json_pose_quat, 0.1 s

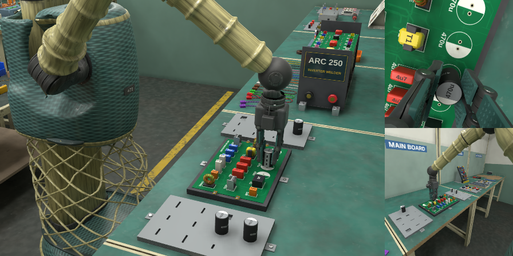R 799 -158 48, 0 0 -100, 99 14 0, 27. Base. Camera 1155 -1192 639, -45 78 -43, 87 50 0
{"arm": {"position": [0.799, -0.158, 0.048], "rotation": [0.001, -0.657, -0.754, 0.001], "gripper": 0.027}, "base": [0.000, 0.000, 0.000]}

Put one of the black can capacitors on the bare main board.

{"arm": {"position": [0.799, -0.158, 0.042], "gripper": 0.000}}
